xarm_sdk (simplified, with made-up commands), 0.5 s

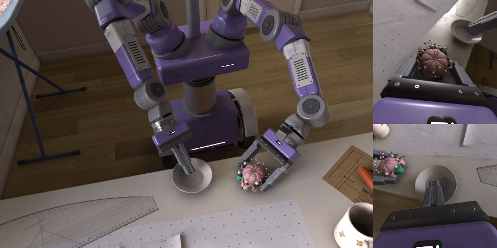R 648 -182 35, 70 25 -67, 29 -96 -6, 0. L 702 -20 19, 28 -77 -57, -94 -34 0, 80. Camera 1084 -232 695, -67 9 -74, 22 97 -8
right.set_servo_cartesian([648.4, -181.6, 34.7, -174.7, -48.1, 12.7])
right.set_gripper_position(2)
left.set_servo_cartesian([702.4, -20.2, 19.4, -179.9, -55.2, -70.4])
left.set_gripper_position(725)

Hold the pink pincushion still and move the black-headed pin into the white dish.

right.set_servo_cartesian([645.7, -181.8, 30.2, -174.6, -47.8, 12.6])
right.set_gripper_position(0)
left.set_servo_cartesian([702.6, -20.1, 19.1, -180.0, -55.1, -70.3])
left.set_gripper_position(723)
